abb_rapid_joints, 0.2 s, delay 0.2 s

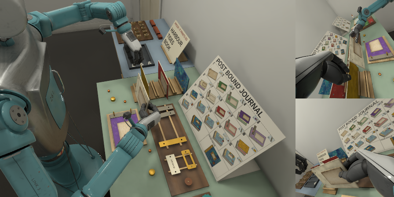R joints 27 48 -30 116 77 -31 60, 496 -107 144, -2 96 -27, 99 -1 -13, 0, tips 16 40 124, 22 54 125, 5 54 125. L joints 88 45 -66 113 82 -71 10, 493 111 208, 0 0 -100, -57 82 0, 6, tips 15 -36 125, 21 -57 125, 4 -57 125. Torso joints 258. Base. Camera 368 -622 781, 17 65 -74, 97 -25 1
T_ROB_R: MoveAbsJ [26.7,47.8,-29.6,115.6,76.9,-31.1,59.6], vmax, fine, tool0;
T_ROB_R: g_MoveTo 0.0;
T_ROB_R: Set_thumb [15.9,39.8,123.9];
T_ROB_R: Set_index [21.7,54.3,124.9];
T_ROB_R: Set_middle [5.1,54.2,124.9];
T_ROB_L: MoveAbsJ [87.9,45.2,-66.2,112.6,81.8,-70.7,10.0], vmax, fine, tool0;
T_ROB_L: g_MoveTo 5.9;
T_ROB_L: Set_thumb [14.9,-36.2,124.5];
T_ROB_L: Set_index [21.0,-56.7,125.0];
T_ROB_L: Set_middle [4.2,-57.4,125.1];
Set_torso [258.2];
Set_base [0.0,0.0,0.0];

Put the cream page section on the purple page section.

T_ROB_R: MoveAbsJ [31.7,57.9,-29.3,116.5,87.6,-50.1,81.6], vmax, fine, tool0;
T_ROB_R: Set_thumb [20.2,76.5,103.2];
T_ROB_R: Set_index [19.0,31.3,113.0];
T_ROB_R: Set_middle [5.0,41.2,118.1];
T_ROB_L: MoveAbsJ [87.9,45.1,-66.2,112.6,81.8,-70.8,10.0], vmax, fine, tool0;
T_ROB_L: g_MoveTo 6.0;
T_ROB_L: Set_thumb [14.7,-36.2,125.0];
T_ROB_L: Set_index [21.5,-57.0,124.7];
T_ROB_L: Set_middle [4.2,-57.5,124.8];
Set_base [0.0,0.1,0.0];
